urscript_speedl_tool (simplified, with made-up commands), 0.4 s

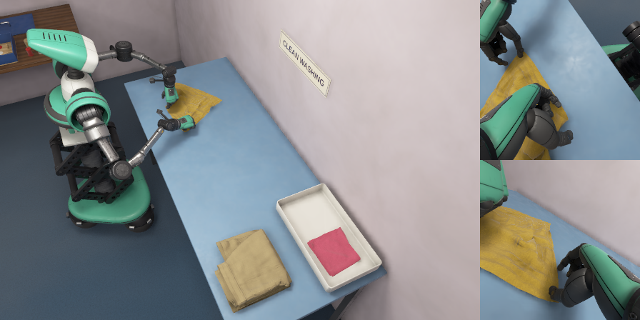R -259 1497 1471, 13 93 35, 78 -31 54, 20, tips 15 22 124, 15 71 125, 6 43 74, -10 40 66, -22 39 59. L -409 1460 1629, -40 82 41, -37 -55 75, 32, tips 15 -14 124, 15 -80 126, 6 -43 75, -10 -40 66, -21 -39 60. Base. Camera 2320, 2 77 63, 100 -2 0

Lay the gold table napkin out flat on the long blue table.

right: speedl(in_tool([0.000, 0.000, 0.000, 0.00, 0.00, 0.00]), a=5)
right: rq_move(196)
right: set_thumb([0.000, 0.000, 0.000])
right: set_index([0.000, 0.000, 0.000])
right: set_middle([0.000, 0.000, 0.000])
right: set_ring([0.000, 0.000, 0.000])
right: set_little([0.000, 0.000, 0.000])
left: speedl(in_tool([-0.008, -0.020, 0.004, -0.01, -0.07, 0.08]), a=5)
left: rq_move(170)
left: set_thumb([0.000, 0.000, 0.000])
left: set_index([0.000, 0.000, 0.000])
left: set_middle([0.000, 0.000, 0.000])
left: set_ring([0.000, 0.000, 0.000])
left: set_little([0.000, 0.000, 0.000])
set_base([0.000, 0.000, 0.000])
